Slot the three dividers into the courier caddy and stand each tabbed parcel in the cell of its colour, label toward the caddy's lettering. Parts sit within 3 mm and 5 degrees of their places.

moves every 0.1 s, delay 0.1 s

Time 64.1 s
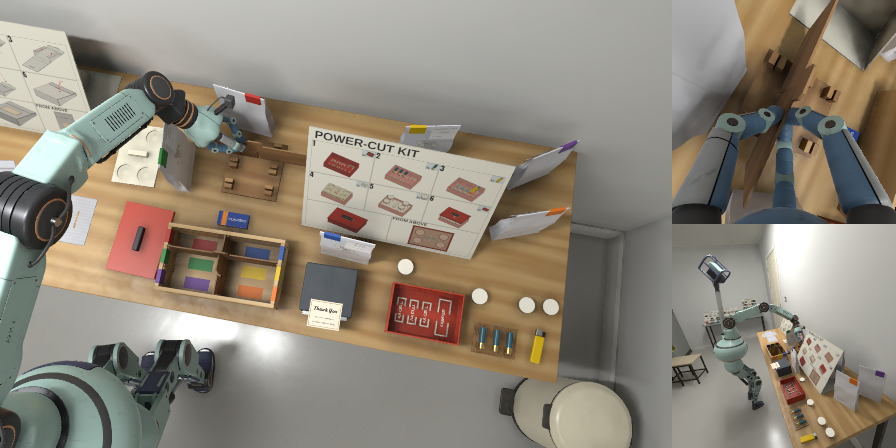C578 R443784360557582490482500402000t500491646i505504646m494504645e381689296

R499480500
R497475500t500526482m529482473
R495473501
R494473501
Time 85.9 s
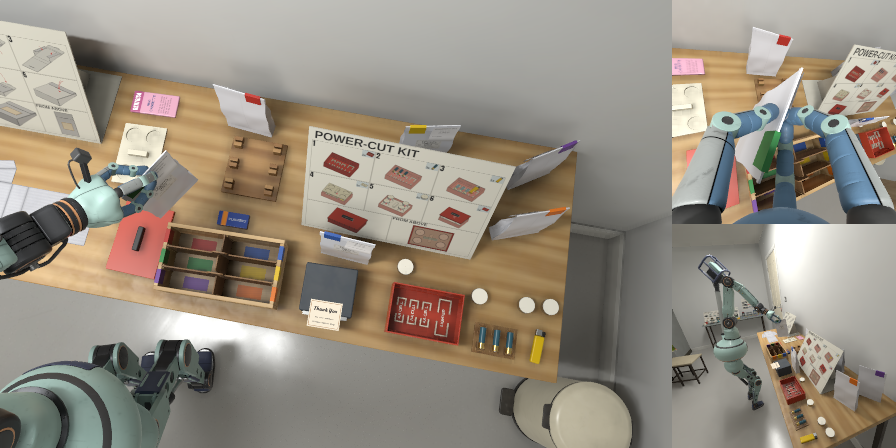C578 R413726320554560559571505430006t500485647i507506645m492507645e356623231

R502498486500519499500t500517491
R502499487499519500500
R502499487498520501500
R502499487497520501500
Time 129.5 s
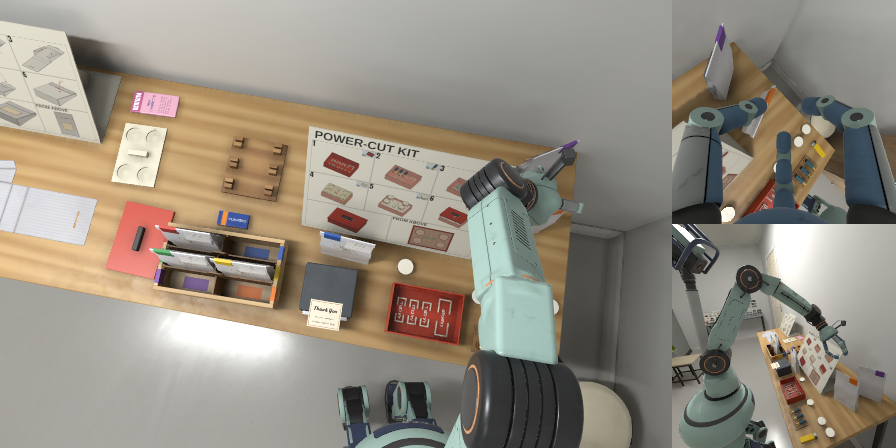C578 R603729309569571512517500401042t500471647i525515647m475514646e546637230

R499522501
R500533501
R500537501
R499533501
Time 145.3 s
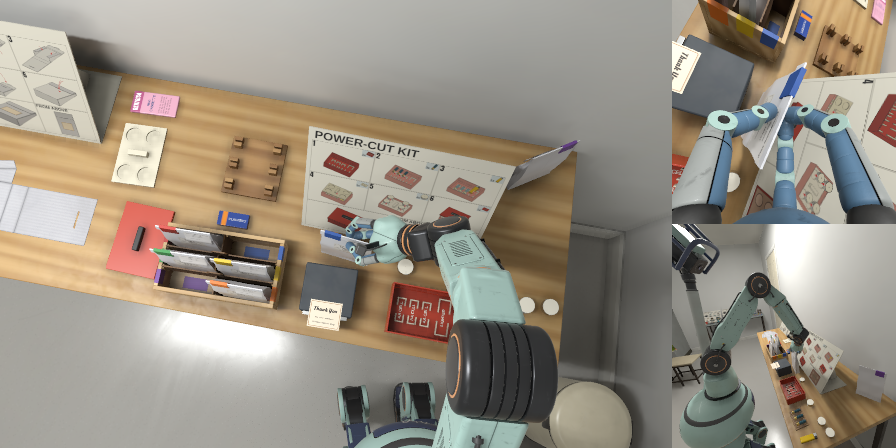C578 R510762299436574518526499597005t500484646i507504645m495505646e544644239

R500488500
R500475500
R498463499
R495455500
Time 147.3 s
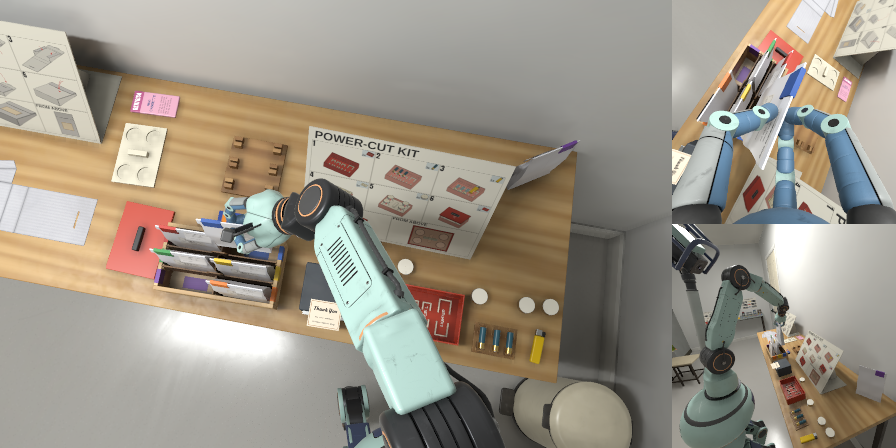C578 R455723298433573510512497599005t500484647i507505645m495505646e525633222

R501514500
hold
hold
hold
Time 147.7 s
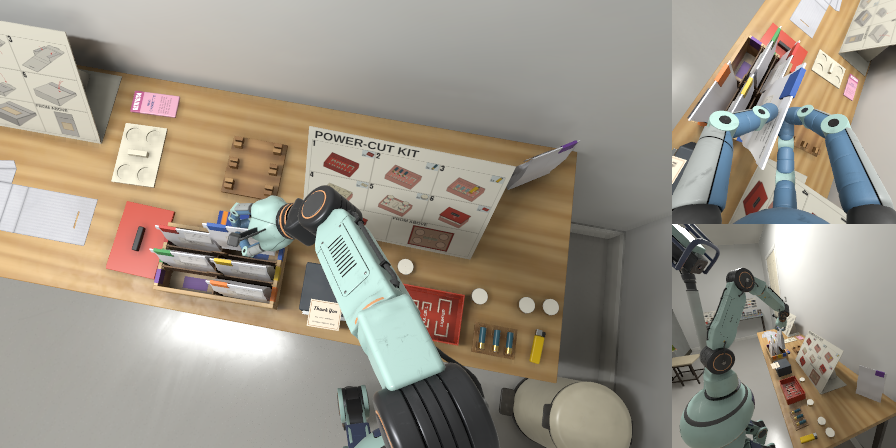C578 R456731298432573510512497599005t500484647i507505645m495505646e524635226

R498503499499501500500
R496507498
R497511499
R499515500
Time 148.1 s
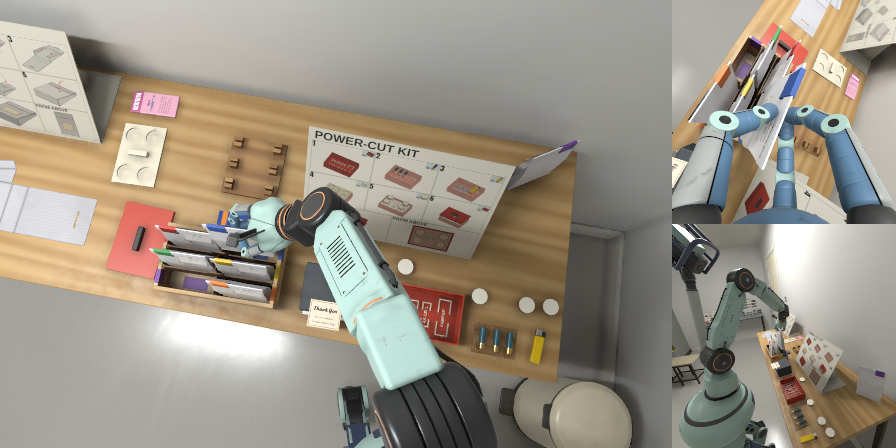C578 R455732297433573510513498599005t500484647i507505645m495505646e524636226

R500524500
R500531500
R501537500
R502539501
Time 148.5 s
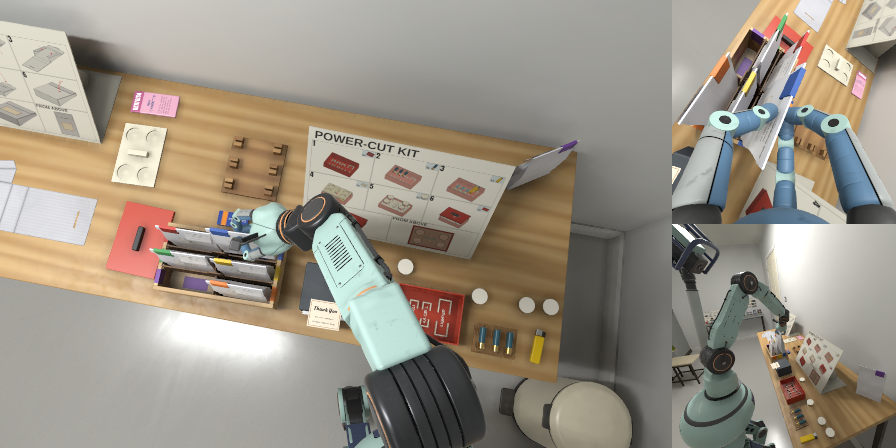C578 R455742297433573510513498599005t500484647i507505645m495505646e522639231

R502534501
R501526500
R500516499
R500510500
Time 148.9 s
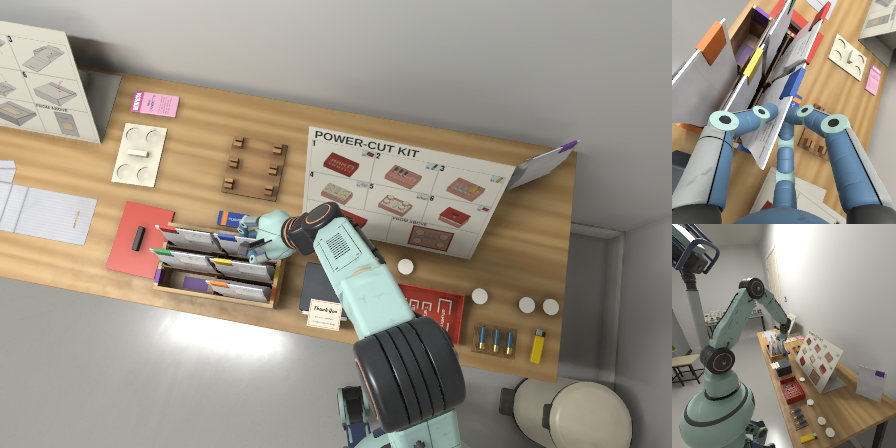C578 R455757298432573510513498599005t500484647i507505645m495505646e519646239

R500504500
R500501500
hold
hold
Rt500506497i494496497m506495496
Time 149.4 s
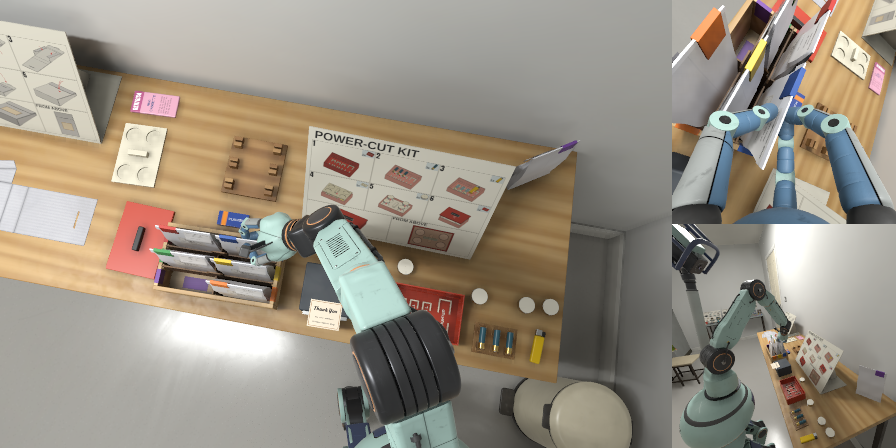C578 R455759298432573510513498599005t500484647i507505645m496505646e519647240

Rt500499500i499500500m501500500
Rt500498500i502501500m498501500
Rt500496500i503502500m496502500
Rt500493500i508504500m489505500
Rt500493500i508504501m487505501
Rt500499500i507504501m491503501
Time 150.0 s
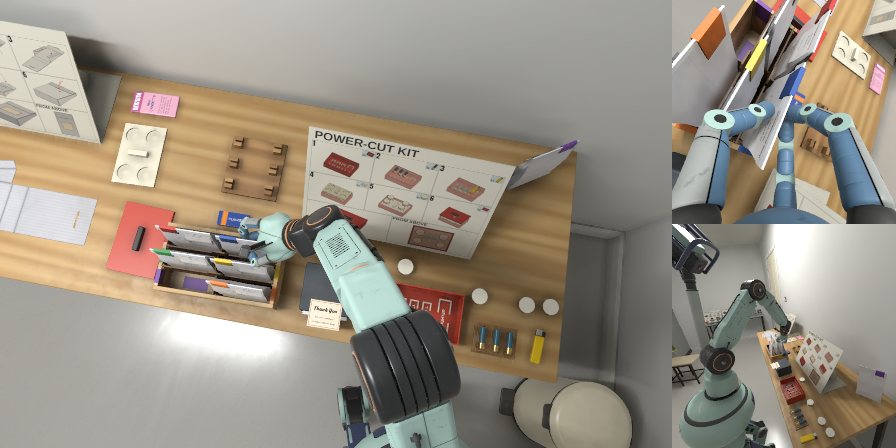C578 R455760298433573510513498599014t500479647i511507645m491508646e519647240

Rt500502500i504502501
hold
Rm499500500
hold
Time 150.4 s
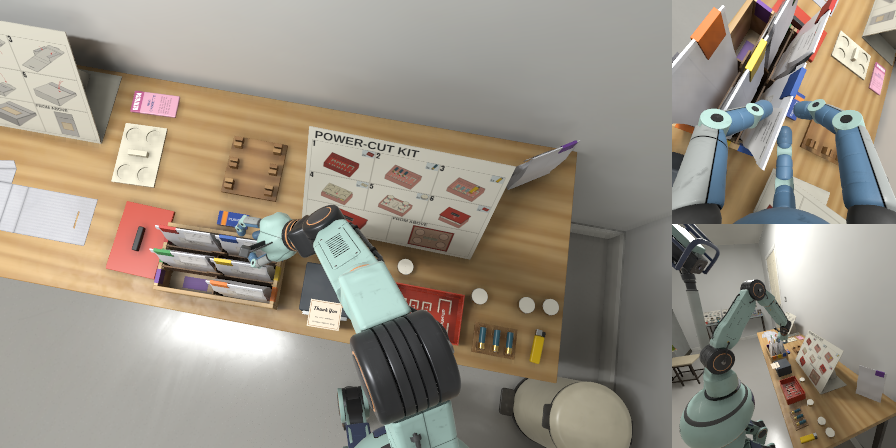C578 R455759298433573510513498599026t500478647i518510646m482511647e519647240

hold
R500487500t500493500i508504500m493504500
R503472501500502499500
R514463504500506498500
R527463507500510497500
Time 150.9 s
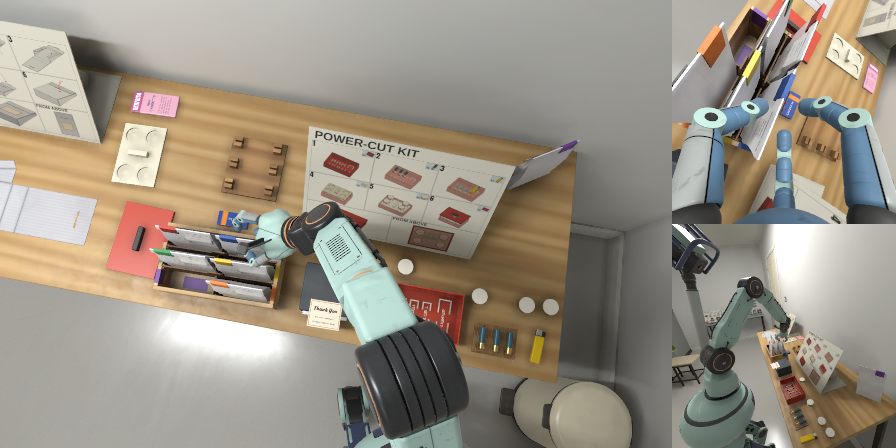C578 R456752298433574512515498599039t500472647i524513646m476514647e520644237

R537470509499514496500m499500500
R541480511497516495500
R541488511496518495500
R540491512497518494500
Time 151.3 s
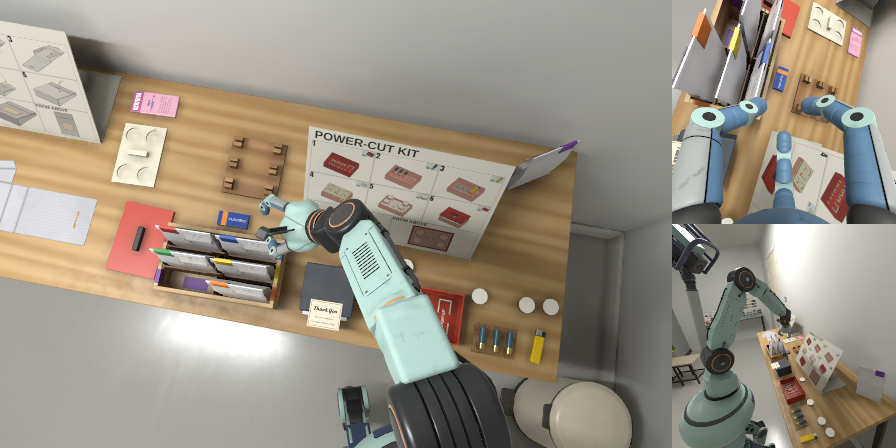C578 R473740303442578523536499593042t500471647i525514646m475514647e527635226

R539492511497519494500
R538493510498519495500
R538493511498519496500
R538494511499519497500
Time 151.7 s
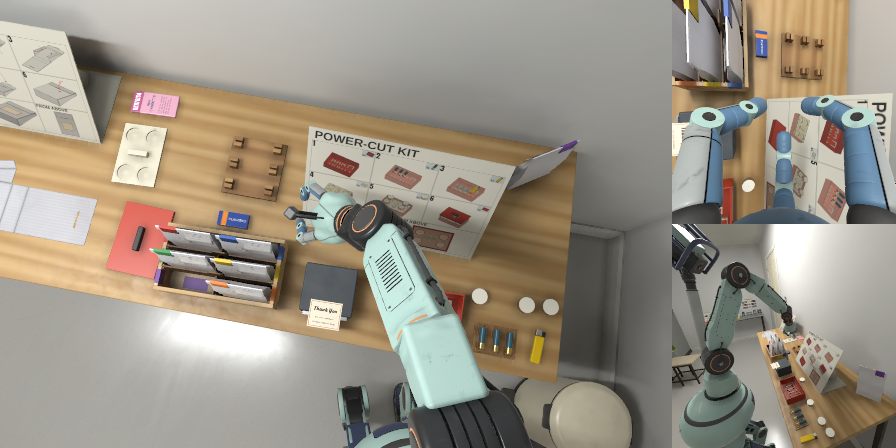C578 R490737308456583535561499579042t500471647i525514646m475514647e532631220

R538493511499519497500
R539493510499519498500
R539493511499520499500
R540494511499520499500
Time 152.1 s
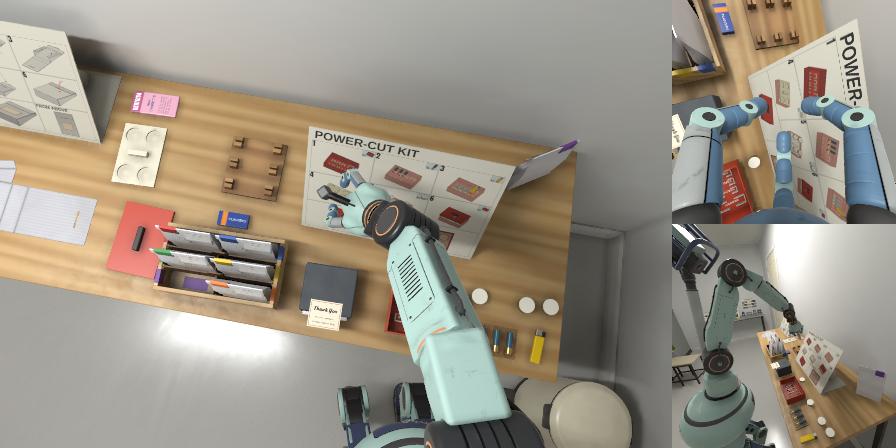C578 R507734312469584544581499559042t500471647i525514646m475514647e535629217

R540493512499520500500
R540493511499520501500
R541493511499519502500
R542493512498519502500
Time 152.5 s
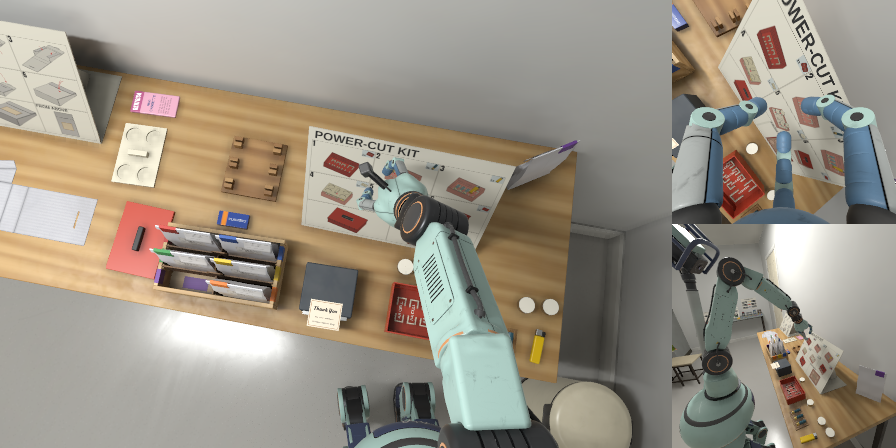C578 R525731317482585550594501533042t500471647i525514646m475514647e538628215

R543492513497519501500
R543492513497519501500
R544493513497520501500
R544493513496520501500
